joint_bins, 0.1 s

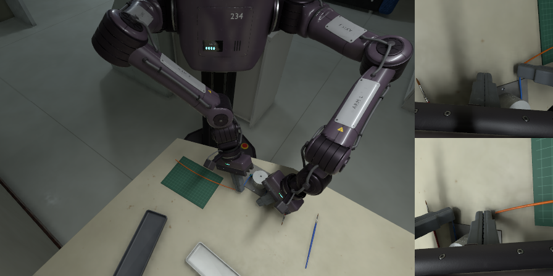R joints 107 5 -131 103 -34 -19 -138, 490 55 801, 42 27 -87, -51 -72 -47, 0. L joints 92 35 -115 79 -51 28 92, 538 118 800, -10 -45 -89, -71 -59 38, 0. Torso joints 665. Base. Camera 850 -47 1510, -62 0 -78, 0 100 0

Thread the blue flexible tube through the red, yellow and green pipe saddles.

128 128 128 128 128 129 128 29 128 128 128 128 128 128 128 30 128 128 128 128
